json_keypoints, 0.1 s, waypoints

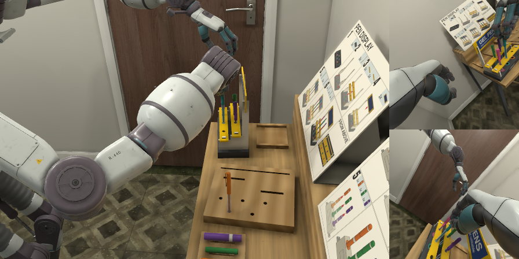R 754 129 194, 10 34 -93, 5 94 35, 0, tips 24 59 150, 30 76 156, 6 77 156. L 750 440 195, 12 -4 -99, -92 36 -13, 32, tips 23 -65 146, 30 -117 155, 6 -118 155. Base. Camera 724 -938 769, -5 83 -56, 100 2 -6
{"right": {"points": [741.7, 87.5, 305.9, 753.1, 119.3, 190.3, 754.2, 138.0, 197.2], "thumb": [23.7, 59.3, 149.6], "index": [30.3, 76.4, 156.0], "middle": [5.6, 77.1, 156.2]}, "left": {"points": [735.4, 445.0, 314.0, 725.4, 449.3, 191.7, 773.7, 430.3, 198.3], "thumb": [22.9, -65.0, 146.0], "index": [29.5, -117.3, 154.7], "middle": [5.8, -118.0, 154.8]}, "base": [0.0, 0.0, 0.000]}

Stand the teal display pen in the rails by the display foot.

{"right": {"points": [742.4, 87.7, 267.5, 753.6, 119.3, 151.8, 754.7, 138.6, 159.0], "thumb": [23.7, 64.5, 147.6], "index": [30.1, 73.2, 155.3], "middle": [6.0, 73.0, 154.8]}, "left": {"points": [735.4, 444.7, 313.9, 725.5, 449.2, 191.6, 774.0, 430.4, 198.2], "thumb": [22.6, -64.1, 146.7], "index": [29.6, -116.9, 154.6], "middle": [5.8, -118.2, 154.8]}, "base": [0.1, 0.1, 0.001]}
